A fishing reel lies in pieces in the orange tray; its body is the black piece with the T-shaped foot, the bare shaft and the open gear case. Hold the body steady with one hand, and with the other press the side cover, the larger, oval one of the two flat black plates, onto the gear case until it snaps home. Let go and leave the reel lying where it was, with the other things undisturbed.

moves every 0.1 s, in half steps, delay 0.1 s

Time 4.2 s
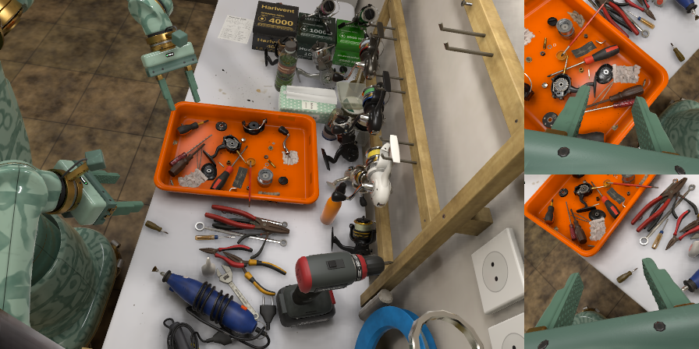C554 R453660349547573550569504428069e428643253 L472663413535578449413507451050e402610491

R504500499500500500500 L503500500500500500500
hold
hold
R504500499
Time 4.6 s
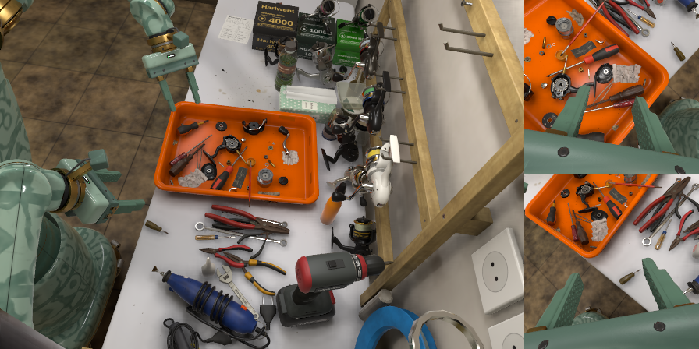C554 R453660351547572551569506428069e428644254 L473663413535578449413507451050e403609491

L502502499
R503502500
R497520513509496508500 L508506494503502503500
R489544530520490515500 L514512486507504505500
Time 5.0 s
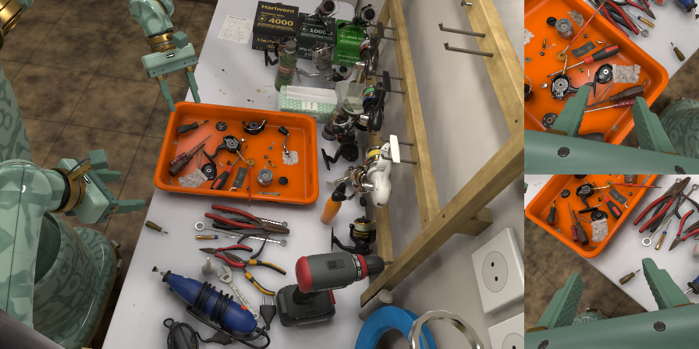C554 R453660351547572551569506428069e428644254 L473664413535578449413507452050e403609491

R488548536526490512500 L516520479511508507500
R490532537525492508500 L515522474511510507500
R495522538524494504500 L517526470512512508500
R500522537521494503500 L520530471515512508500
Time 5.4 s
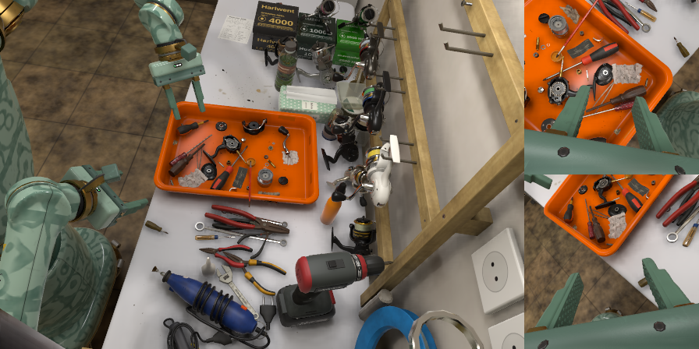C554 R452669357537567564573522435069e421655254 L476668409529583452410506456050e413603487

R499520533511496504500 L520532471515512508500
R496514529498500507500 L518532472513510510500
R495510528489502509500 L518532475513510510500
R496508527485502510500 L516534476515512508500
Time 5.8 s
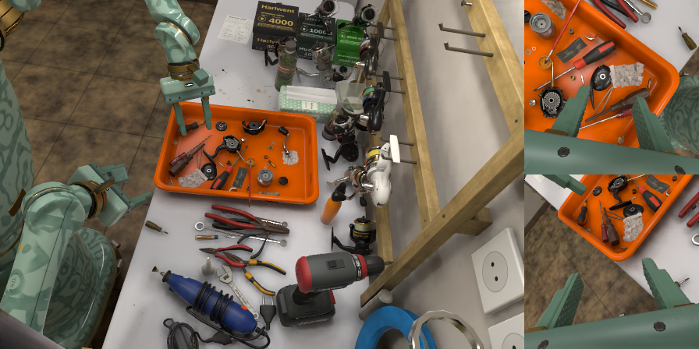C554 R452673365533563570573530439069e419661259 L480674402519589459406504465050e428597477

R498508525485502510500 L515534474515512508500e556482443
R496510527485502510500 L515532477514512507500e552488441
R496510527485502510500 L511524483509508505500
R496508527485502510500e536474540 L507516489505504503500
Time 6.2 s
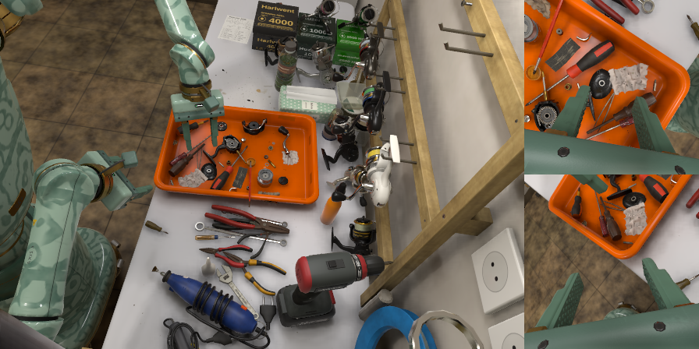C554 R451675370529572563570529435069e426658268 L484682397510594467404501473050e440594465

R497504518e529476525 L503508495503502503500
R496500508497500503500e513488510
R497500500
R499498498
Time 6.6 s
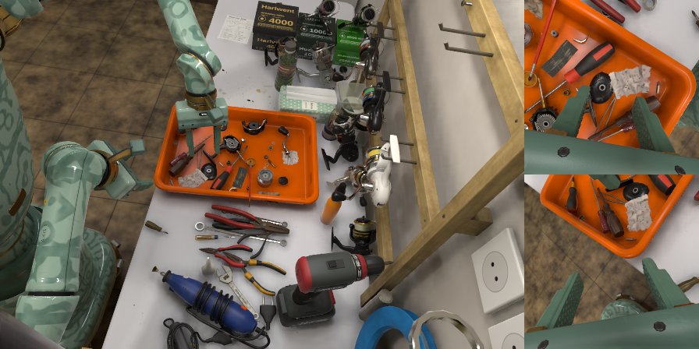C554 R451677374526578557568527432069e432654273 L485684395507595470403499475050e443595461

hold
hold
E504501
E523504
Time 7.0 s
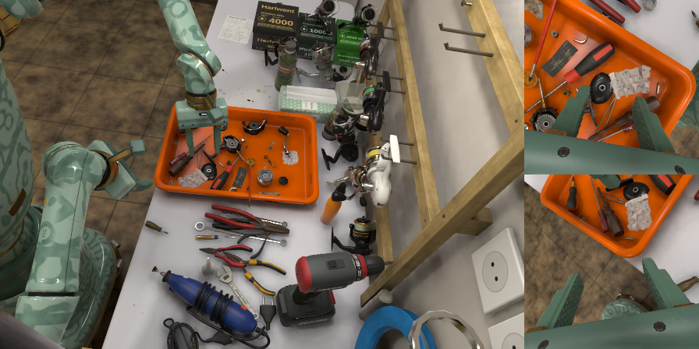C554 R451676374526578557568528432069e432654273 L485684395507595470403499475050e443595461

E553509
E589515
E619520
E638523
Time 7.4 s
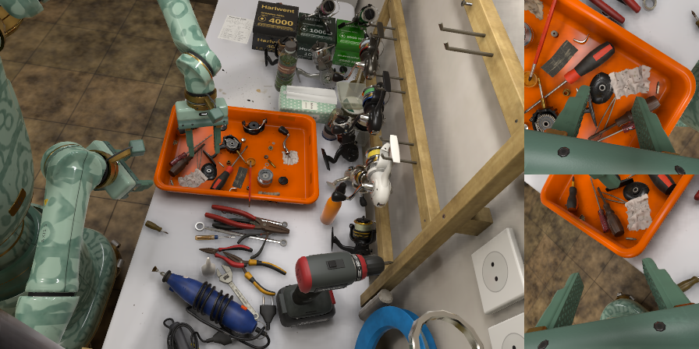C554 R451676374526578557568528432069e432654273 L485684395507595470403499475050e443595462

E644523
E637522
E616519
E584514
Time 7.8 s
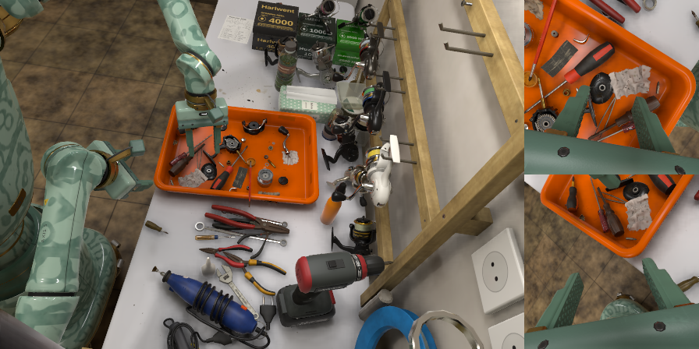C554 R451676374526578557568528432069e432654273 L485684395507595470403499475050e443595462

hold
hold
hold
hold
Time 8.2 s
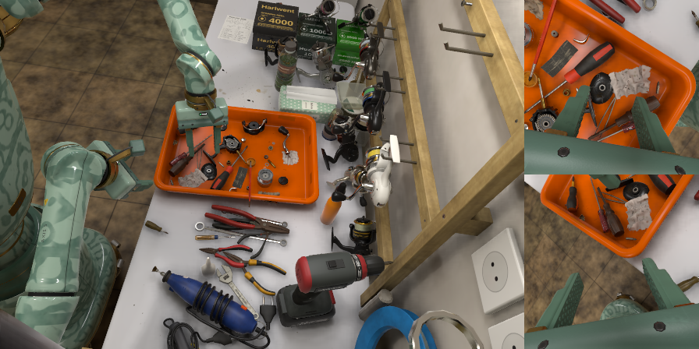C554 R451676374526578557568527432069e432654273 L485684395507595470403499475050e443595462

hold
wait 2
L492516486501506498460
L486536474501512498460
L481560465501518498460
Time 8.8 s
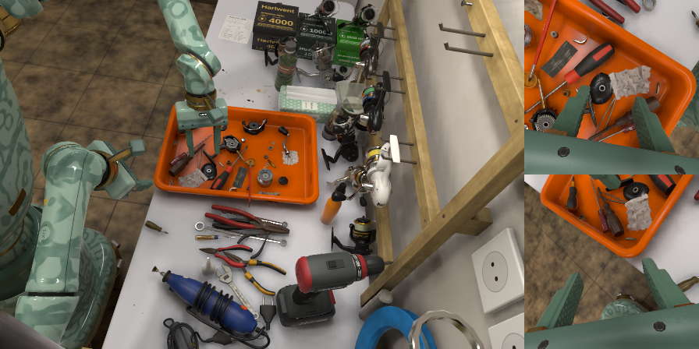C554 R451676374526578557568527432069e432654273 L484685394507595470403500477048e444595461

L481570465500520500483
L486560476500516500500
L493538489
L499516497
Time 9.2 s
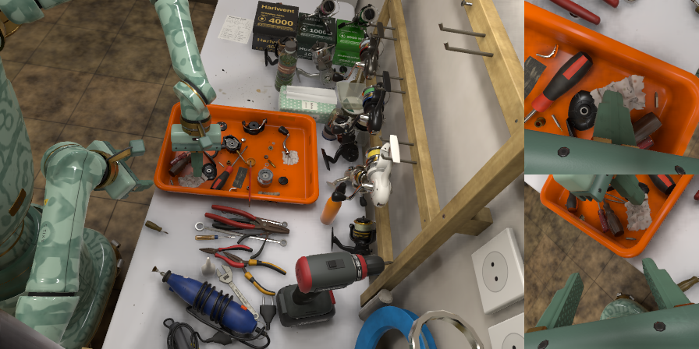C554 R451677374526578557568527432069e432654273 L481699388503595470401500489000e450602454

L498504499
hold
hold
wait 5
L498500499
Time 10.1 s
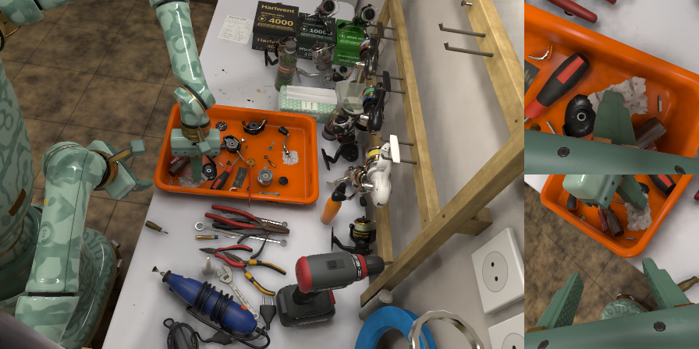C554 R451676374526578557568528432069e432654273 L481701388503595470401500490000e450603453

L498504499
L497510501
L499512502
L500512500
L500510500
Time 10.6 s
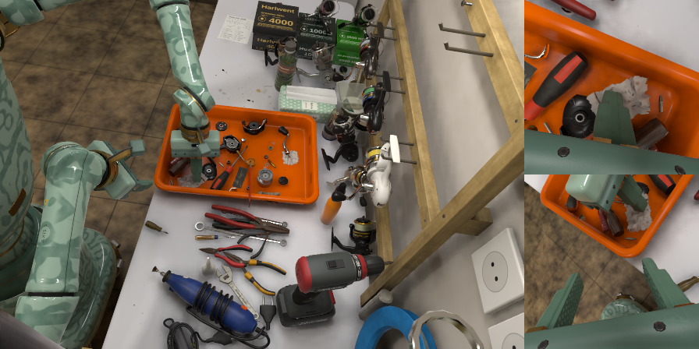C554 R451676374526578557568527432069e432654273 L480703388503595470401500490000e451604453

L500510500
L500510500
L498498499
hold
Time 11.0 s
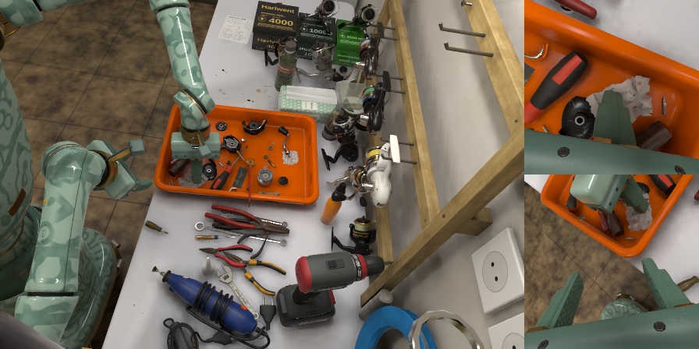C554 R450676374526578557568527432069e432654273 L481704388504595470401500490000e451605452

L500500500
hold
hold
hold
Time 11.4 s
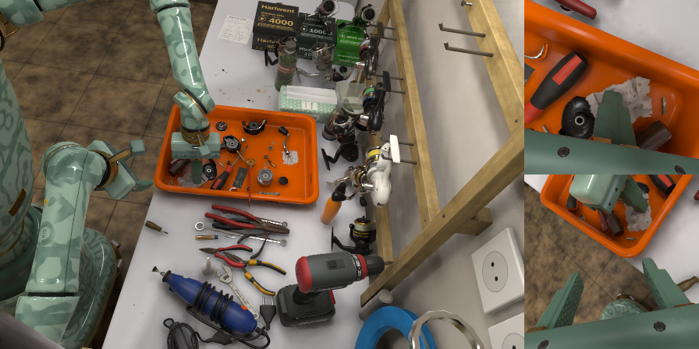C554 R451676374526578557568527432069e432654273 L481704388503595470401500490000e451605452

L491500495
L483500487
L480500484
L482500485
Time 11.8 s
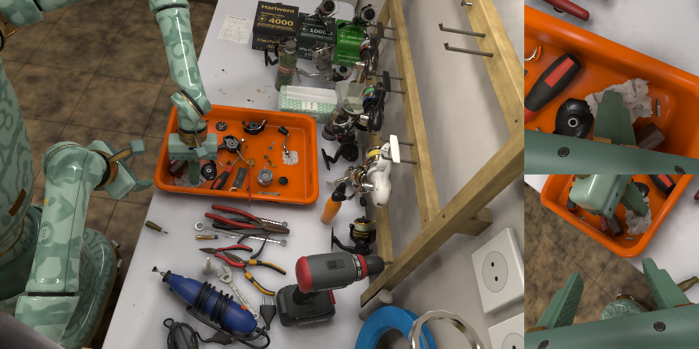C554 R451676374526578557568527432069e432654273 L479704386503595470401500490000e451604452

L489490490
L498478499500500500520
L519476518
L537482537
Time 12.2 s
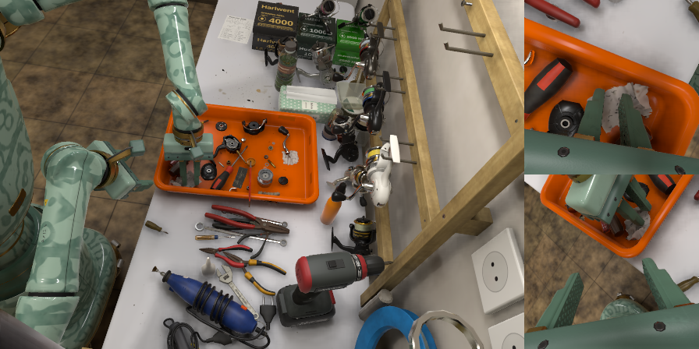C554 R451676374526578557568528432069e432654273 L477701385503595470401500490020e451602451

L547492545
L545500544
L528502527
hold
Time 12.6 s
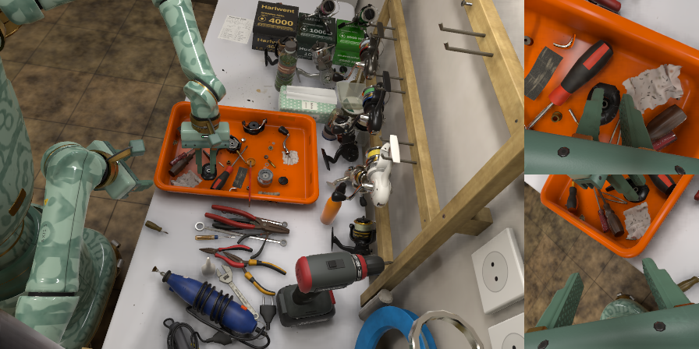C554 R451676374526578557568528432069e432654273 L486700394503595470401500490020e449603455

hold
L500498500
hold
L500500500498500499500
L500502500
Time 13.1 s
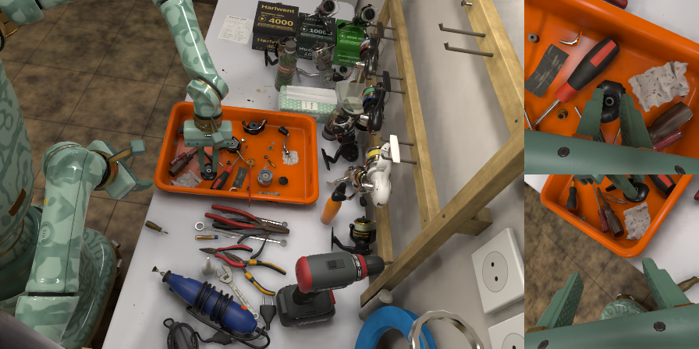C554 R451676374526578557568527432069e432654273 L487700394503595470401500490020e449604456

L502506501
L503508499
L501510498
L498510499
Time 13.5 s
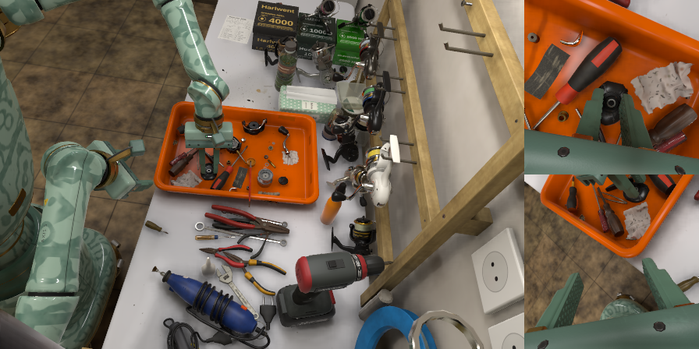C554 R451676374526578557568527432069e432654273 L488701394504595469401500490020e449605456

L497510501e505500491
L497512501e505498491
L498498499e499502502
hold
